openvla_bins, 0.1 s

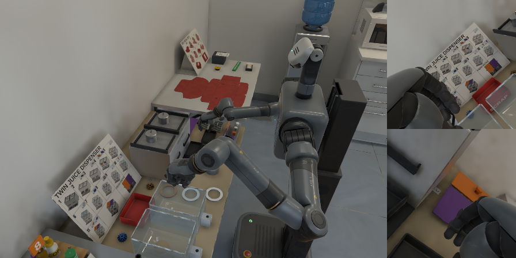R 72 1 1775, -7 79 60, -96 -23 18, 30, tips 17 24 124, 26 70 125, 6 70 125, -13 40 67. L -47 186 996, -9 78 62, 91 31 -27, 17, tips 17 -30 123, 25 -64 124, 6 -63 125, -13 -40 66. Base. Camera 1115, 1 -81 -59

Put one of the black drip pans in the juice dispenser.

128 128 127 128 128 128 79 128 128 128 128 128 128 128 128 128 128 128 128 128 128 128 128 128 128 45 128 128 128 128 128 128 128 128 128 128 128 128 128 128 128
